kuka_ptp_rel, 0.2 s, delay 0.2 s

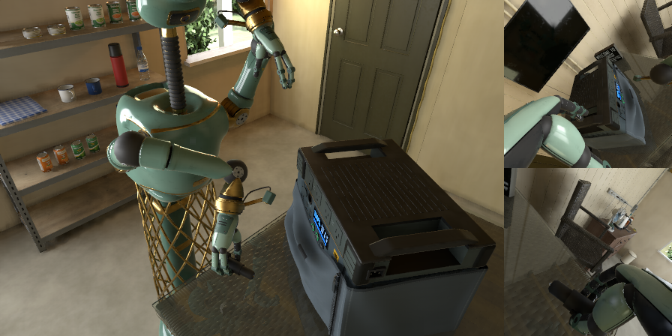R joints 127 18 52 93 92 86 -39, 463 -163 91, 18 7 -98, 29 -96 -1, 25, tips 13 20 104, 17 58 105, 3 58 105. L joints 162 20 86 63 116 111 -133, 310 104 398, 0 0 -100, -100 0 0, 81, tips 13 10 103, 18 -89 104, 3 -89 105. Torso joints 769. Camera 865 -484 699, -60 57 -57, 69 72 0

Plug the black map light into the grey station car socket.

R: PTP_REL {A1 3.39, A2 0.81, A3 3.49, A4 3.48, A5 0.59, A6 -1.13, A7 -4.31}
R: GRIP(10.6)
